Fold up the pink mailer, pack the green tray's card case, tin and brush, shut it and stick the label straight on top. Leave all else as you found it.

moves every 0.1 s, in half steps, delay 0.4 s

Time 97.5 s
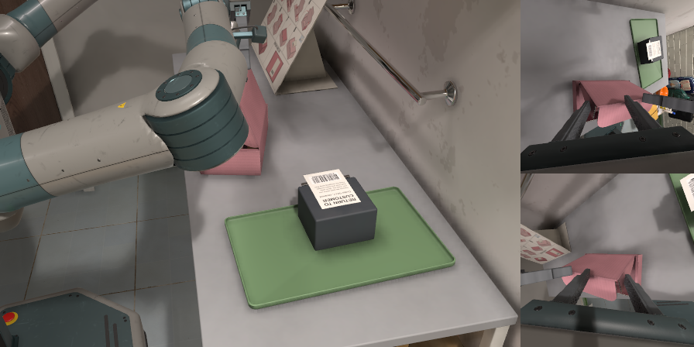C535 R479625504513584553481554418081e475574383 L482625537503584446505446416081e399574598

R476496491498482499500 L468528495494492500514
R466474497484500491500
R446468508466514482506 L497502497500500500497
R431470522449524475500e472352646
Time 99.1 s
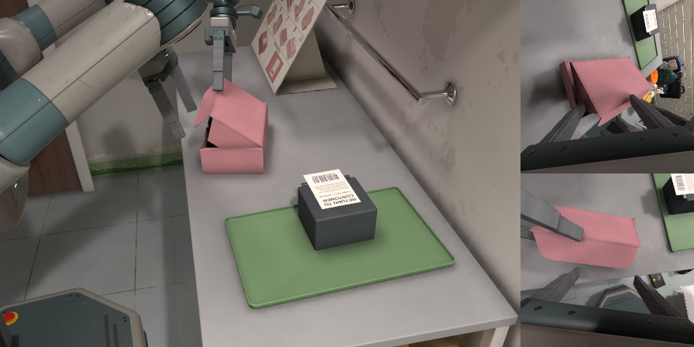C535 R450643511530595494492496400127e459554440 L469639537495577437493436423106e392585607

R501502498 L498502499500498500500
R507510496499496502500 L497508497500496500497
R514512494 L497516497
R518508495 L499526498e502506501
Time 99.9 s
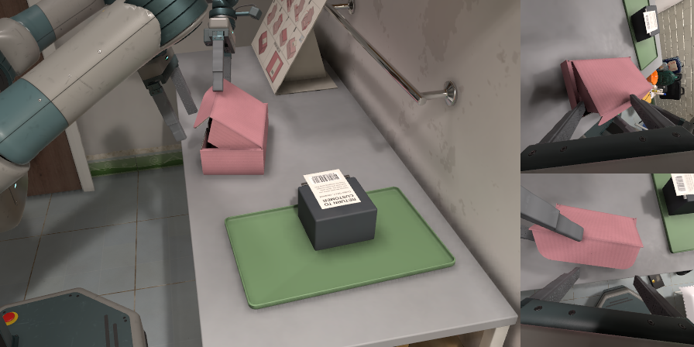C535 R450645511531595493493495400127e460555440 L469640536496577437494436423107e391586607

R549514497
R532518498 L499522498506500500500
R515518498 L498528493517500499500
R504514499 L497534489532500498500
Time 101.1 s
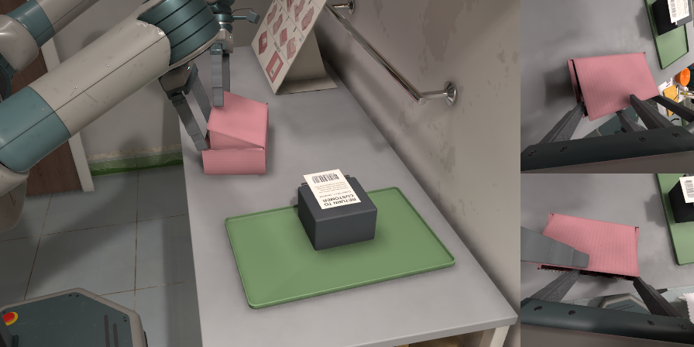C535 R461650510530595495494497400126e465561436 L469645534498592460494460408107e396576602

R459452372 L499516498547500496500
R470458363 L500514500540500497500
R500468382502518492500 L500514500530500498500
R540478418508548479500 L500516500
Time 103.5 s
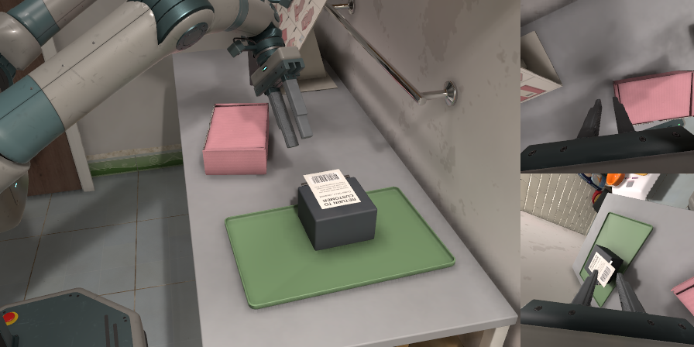C535 R514633468525570433459570558036e462558440 L489639555500600499494499400027e409564585

hold
hold
hold
hold
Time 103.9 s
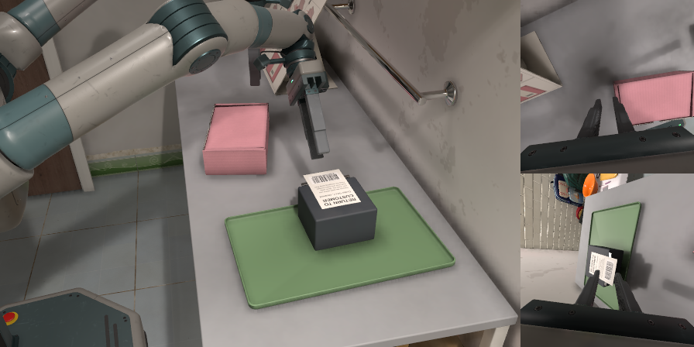C535 R522639465516571431484570569036e465567443 L489639555500600500494500400027e409564585

hold
hold
R499500496
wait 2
R499498498
hold
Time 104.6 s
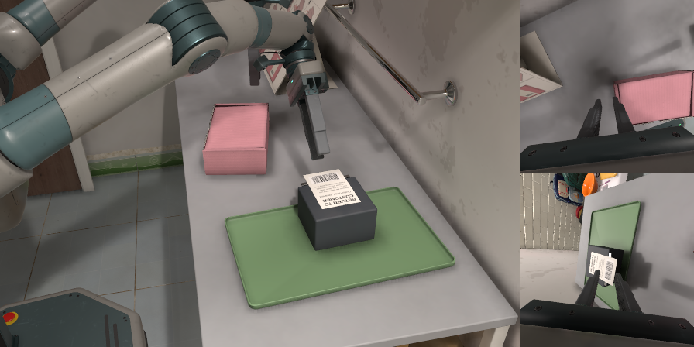C535 R522639465517571431484571569036e465567443 L489639555500600499494499400027e409564585

R499502498
R497526495
R497548489
R499548473
R505530460
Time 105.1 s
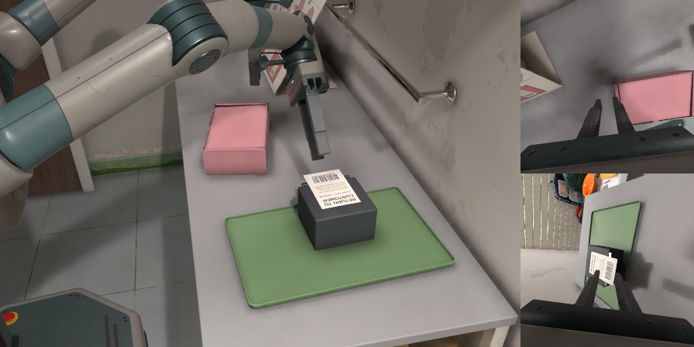C535 R522640465516571431484571569036e465567442 L489639555500600499494499400027e409564585

R504504462
R503488474
R499482487
R500484494e496496507
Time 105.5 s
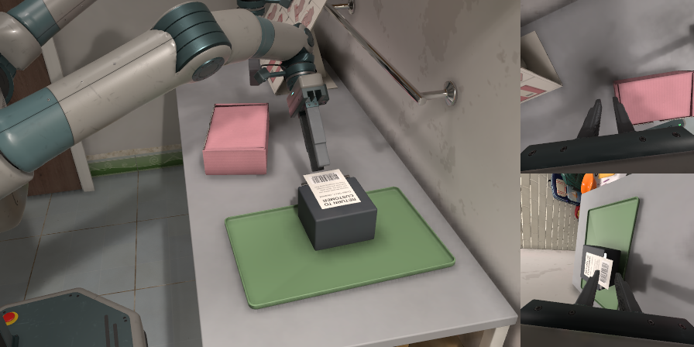C535 R522645463516571431484571569036e467570441 L489639555500600499494499400027e409564585

hold
R499494496
hold
R499498496500500500464
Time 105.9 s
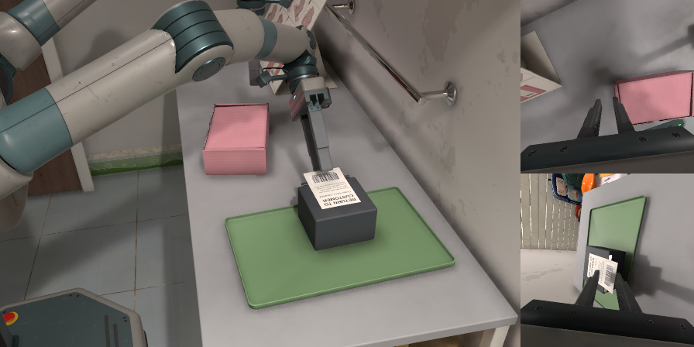C535 R523645459517571432484570569036e468568437 L489639555500600499494499400027e409564585

hold
hold
hold
hold
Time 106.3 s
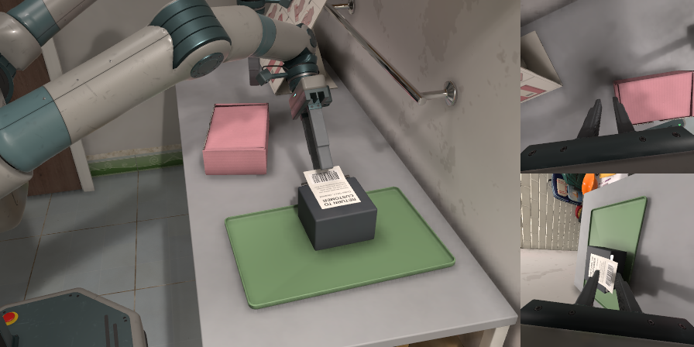C535 R523644459516571432484570569036e467567438 L489639555500600499494499400027e409564585

hold
R500486485 L499498498
R502462478
R504438470
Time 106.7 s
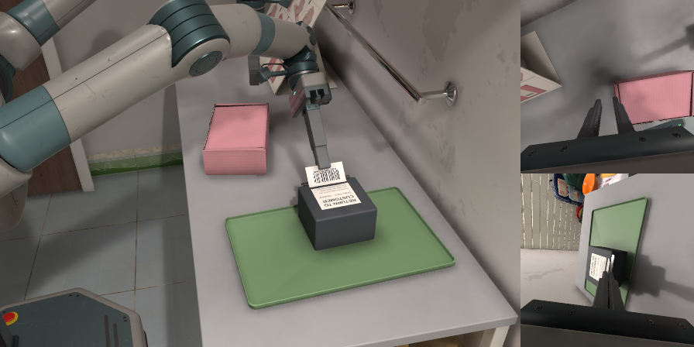C535 R523643459517571431484571569000e467567438 L489639555500600499494500400027e410564585

R502422471
R499410483
R490406497498494499500
R467424530495478495500
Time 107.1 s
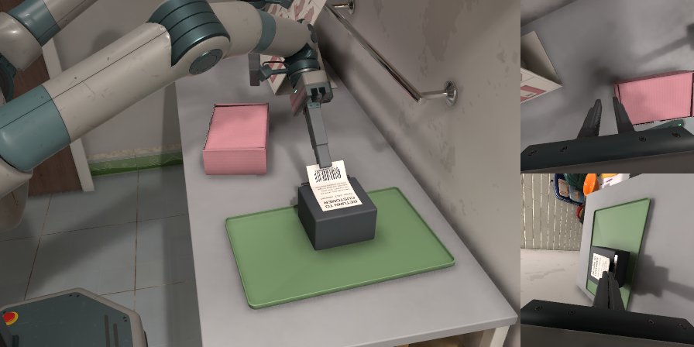C535 R524640457517571431484571569000e466565437 L489639555500600499494499400027e410564585

R440454566493460490500
R418480593489446487500
R408496605487438486500
R403504610487436486500e439452556
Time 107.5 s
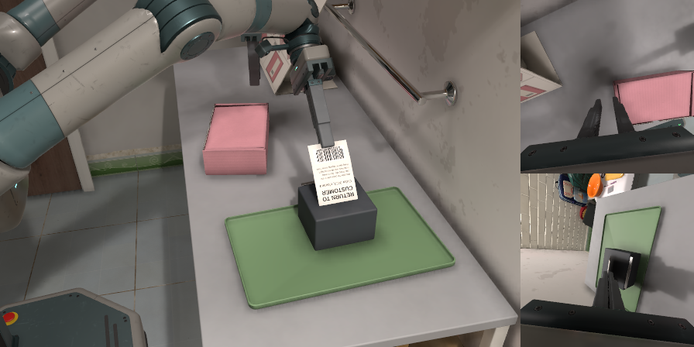C535 R523626455518571432483571569000e464557433 L489639555500600500494500400027e409564585

R403508610487434486500
R400506611487434486500
R400508611487432486500
R401512609489434487500e463496552
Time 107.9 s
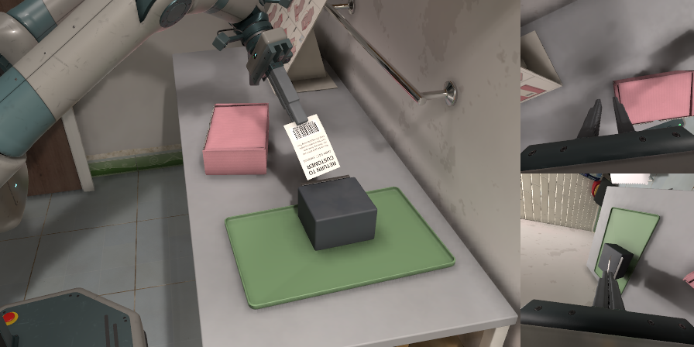C535 R511622470543564437469577556000e456547437 L489639555500600499494499400027e409564585

R406516606489436487500e471508550
R411520602491438487500
R414524598489442487500e479522554
R415528597489442487500e485532554
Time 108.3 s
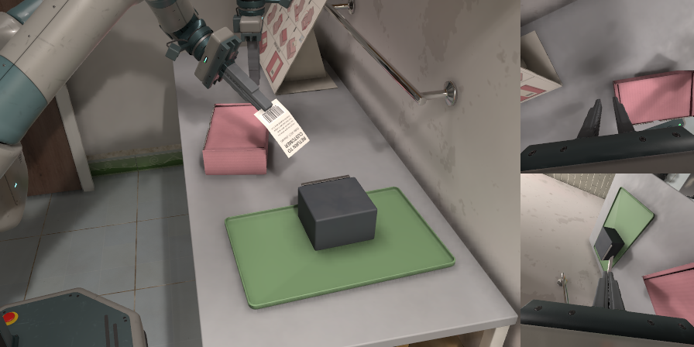C535 R495624489570555454458584536000e445540447 L489639555500600499494499400027e409564585

R419530589491446489500e497542549
R443522563494462492500e503536532
hold
hold
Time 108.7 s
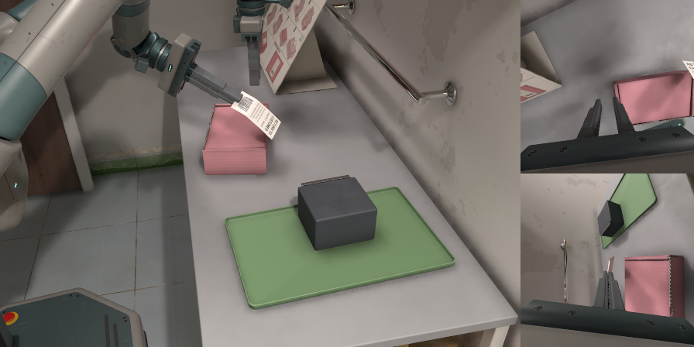C535 R482627504585547476456588517000e439541456 L489639555500600499494499400027e410564585

R498498499500498500500
R499498498
hold
R501508498 L499500475e510494486
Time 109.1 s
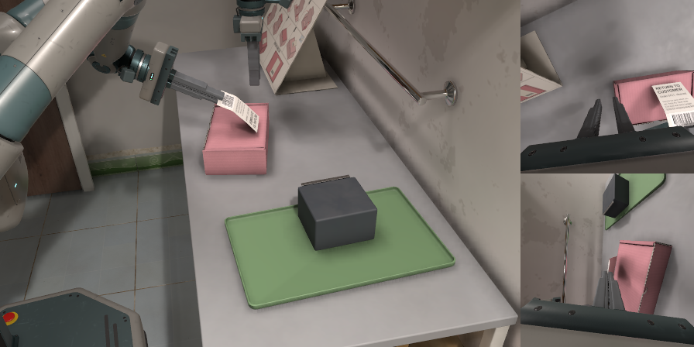C535 R471631516591542495458591502000e439546462 L489639555500600499494499400027e410564585

R501526498 L499502435500498500500e523490471
R497544497e515538519 L500504396e533486455
R488552497e527558522 L500506375e540488445
R482552499e529564523 L499508369500498500500e544490440
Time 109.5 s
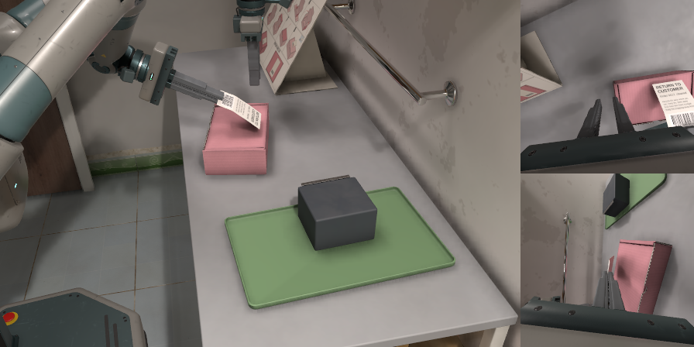C535 R471631516591542496458591502000e439546462 L489639555500600499494499400027e410564585

R479550500 L499510371e544492438
R479546500 L497520377500498500500
R482540499e513546520 L496532389
R488530499e516540511 L495548413
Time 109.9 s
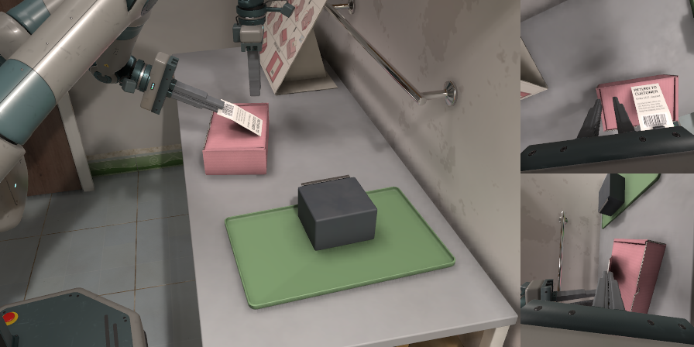C535 R470638516591542496458591502000e441551464 L489640539500600500495500400027e414562579

L496556447
R497506497 L497552474
hold
R499498498500500500512 L499512498
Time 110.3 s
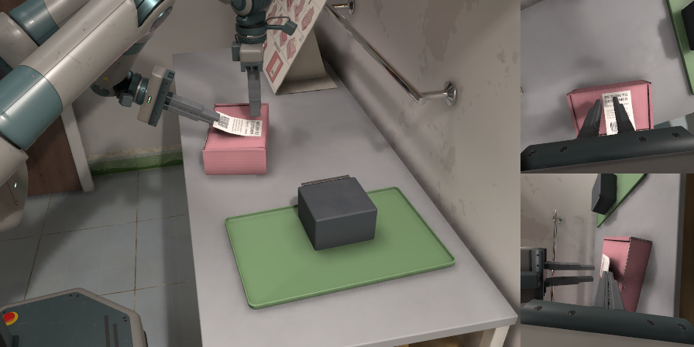C535 R467645516591542496458591502000e443559468 L489643522500600500496500400027e421561569

hold
hold
hold
R490498499e506510502
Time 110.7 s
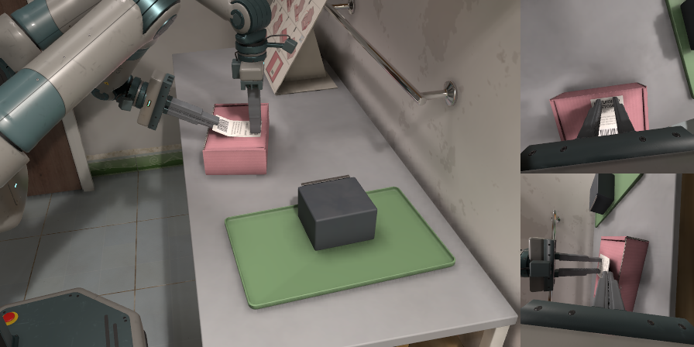C535 R467647516591542496458591502000e444562469 L489651515500600500496500400027e424564566

R471494500e509524505
R463480500
R467460499e492484498
R503454497499500502500
